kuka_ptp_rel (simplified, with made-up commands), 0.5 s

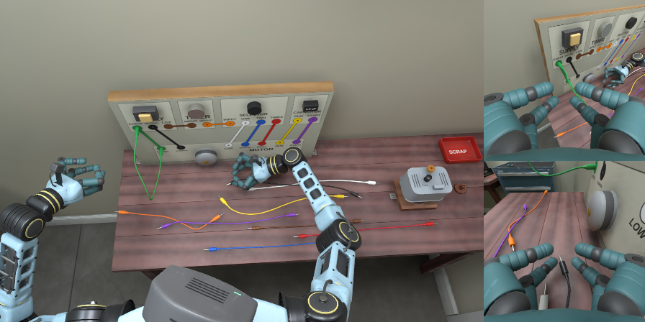R joints 49 27 -55 54 120 -69 -2, 559 -66 854, -1 90 -43, 100 1 0, 25, tips 19 -21 109, 19 21 110, -19 19 131, -19 -19 131. L joints -4 53 34 135 80 -69 88, 470 290 1139, 79 -45 -42, -49 -87 0, 25, tips 19 20 109, 19 -21 109, -19 -17 131, -19 17 131. Torso joints 688. Base. Camera 25 -70 1996, 46 -2 -89, -5 -100 0

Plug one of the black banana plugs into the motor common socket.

R: PTP_REL {A1 -1.38, A2 -1.89, A3 0.66, A4 -4.06, A5 0.08, A6 0.07, A7 -3.95}
R: GRIP(25.1)
L: GRIP(25.2)
